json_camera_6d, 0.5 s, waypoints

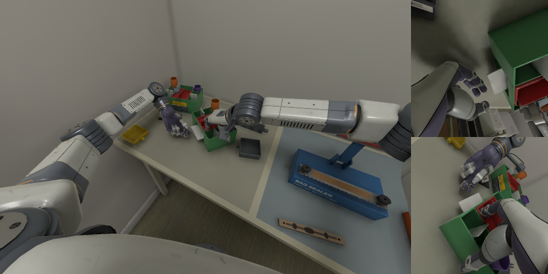R 49 -15 611, 7 54 84, -76 -52 40, 96, tips 15 -10 124, 23 99 126, 6 103 125, -10 40 66, -22 39 60. L -82 -29 651, 70 55 -45, 2 -65 -76, 15, tips 15 -32 125, 24 -61 125, 6 -62 125, -10 -40 66, -22 -39 60. Base. Head 14 49. Camera 537, 0 -66 -75
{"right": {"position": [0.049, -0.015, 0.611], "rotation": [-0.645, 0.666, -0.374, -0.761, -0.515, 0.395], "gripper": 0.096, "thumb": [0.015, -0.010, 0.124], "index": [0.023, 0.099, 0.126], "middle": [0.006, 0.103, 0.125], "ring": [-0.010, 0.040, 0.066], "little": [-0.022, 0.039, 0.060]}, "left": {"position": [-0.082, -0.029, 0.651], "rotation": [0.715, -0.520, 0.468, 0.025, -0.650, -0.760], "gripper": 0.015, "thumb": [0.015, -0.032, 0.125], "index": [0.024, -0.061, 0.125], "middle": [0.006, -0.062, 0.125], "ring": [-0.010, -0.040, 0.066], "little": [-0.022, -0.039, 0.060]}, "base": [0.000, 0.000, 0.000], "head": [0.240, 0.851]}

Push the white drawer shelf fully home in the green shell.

{"right": {"position": [0.051, -0.006, 0.620], "rotation": [-0.644, 0.667, -0.375, -0.758, -0.491, 0.428], "gripper": 0.093, "thumb": [0.015, -0.010, 0.124], "index": [0.024, 0.099, 0.126], "middle": [0.007, 0.104, 0.125], "ring": [-0.010, 0.040, 0.067], "little": [-0.021, 0.039, 0.060]}, "left": {"position": [-0.050, -0.031, 0.668], "rotation": [0.718, -0.524, 0.458, -0.001, -0.659, -0.752], "gripper": 0.015, "thumb": [0.015, -0.032, 0.125], "index": [0.024, -0.062, 0.125], "middle": [0.006, -0.062, 0.125], "ring": [-0.010, -0.040, 0.066], "little": [-0.021, -0.039, 0.060]}, "base": [0.000, 0.000, 0.000], "head": [0.238, 0.851]}
